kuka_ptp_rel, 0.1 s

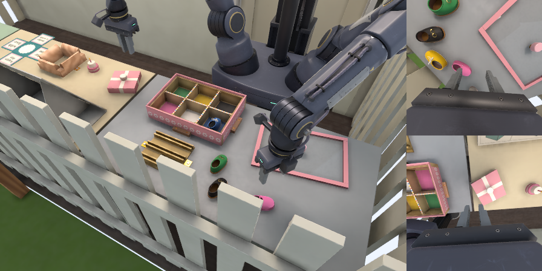R joints 22 3 -18 101 -16 64 -35, 309 -481 182, 0 0 -100, 0 -100 0, 20. L joints 3 41 18 87 -35 62 -96, 522 157 95, 0 -1 -100, -81 59 0, 56. Torso joints 477. Base. Camera 937 190 732, -55 -32 -77, -47 88 -4

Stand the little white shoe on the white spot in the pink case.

L: PTP_REL {A1 1.68, A2 1.04, A3 -1.09, A4 -3.89, A5 1.10, A6 1.29, A7 0.55}
